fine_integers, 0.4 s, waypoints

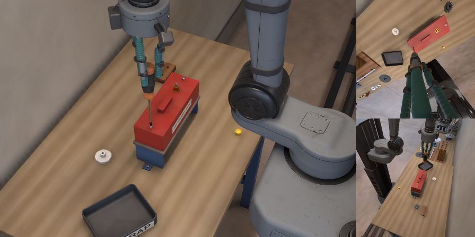R 471 -12 316, 0 0 -100, 14 -99 0, 31. Base. Camera 70 694 1059, 28 -61 -74, -91 -42 0
47107,-1246,31563,-31324,-2204,-49,3088,0,0,0

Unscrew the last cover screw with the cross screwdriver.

46957,-1349,31554,-28784,12509,-44,1969,-1,6,1
